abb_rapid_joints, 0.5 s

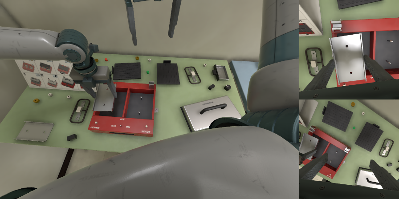R joints 108 38 -80 115 -68 102 -99, 497 -163 332, 0 0 -100, 0 -100 0, 128. L joints 99 29 -104 126 91 -78 79, 458 90 118, 0 0 -100, -30 -95 0, 89. Torso joints 741. Base. Camera 118 -22 588, 46 -15 -87, -32 -95 0
T_ROB_R: MoveAbsJ [107.6,38.2,-80.3,115.2,-68.4,102.2,-99.4], vmax, fine, tool0;
T_ROB_R: g_MoveTo 128.0;
T_ROB_L: MoveAbsJ [99.3,29.1,-104.3,126.4,90.7,-77.6,78.7], vmax, fine, tool0;
T_ROB_L: g_MoveTo 89.5;
Set_torso [741.3];
Set_base [0.0,0.0,0.0];

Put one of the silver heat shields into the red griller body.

T_ROB_R: MoveAbsJ [107.6,38.2,-80.2,115.3,-68.4,102.2,-99.4], vmax, fine, tool0;
T_ROB_L: MoveAbsJ [94.1,25.6,-106.8,125.2,83.9,-75.7,76.9], vmax, fine, tool0;
T_ROB_L: g_MoveTo 79.5;
Set_base [0.1,0.1,0.0];
